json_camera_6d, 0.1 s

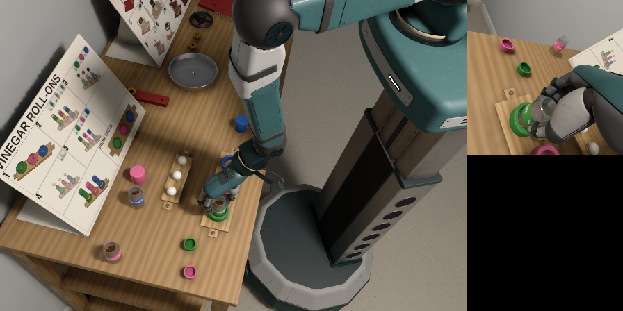R -37 122 1025, -9 55 83, -93 25 -27, 30, tips 15 24 124, 24 70 126, 7 68 125. Base. Camera 987, 8 -54 -84
{"arm": {"position": [-0.037, 0.122, 1.025], "rotation": [0.356, 0.794, -0.493, -0.930, 0.253, -0.266], "gripper": 0.030, "thumb": [0.015, 0.024, 0.124], "index": [0.024, 0.070, 0.126], "middle": [0.007, 0.068, 0.125]}, "base": [0.000, 0.000, 0.000]}

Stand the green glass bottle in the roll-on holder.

{"arm": {"position": [-0.037, 0.122, 1.025], "rotation": [0.356, 0.794, -0.492, -0.931, 0.252, -0.265], "gripper": 0.034, "thumb": [0.015, 0.021, 0.124], "index": [0.024, 0.073, 0.126], "middle": [0.007, 0.071, 0.125]}, "base": [0.000, 0.000, 0.000]}
